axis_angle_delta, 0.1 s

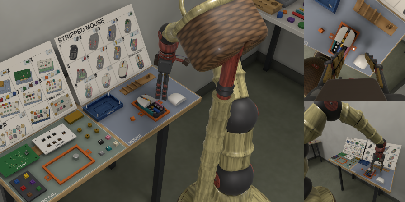R 592 -145 76, 0 1 -100, 68 -74 0, 74. Base. Camera -541 790 1327, 59 -46 -67, -57 -82 6

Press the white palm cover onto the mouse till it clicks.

position: -1.2 -3.8 -0.5; rotation: -0.03 0.02 -1.00 20.0; gripper: 7.8
base: 0.0 0.0 0.0
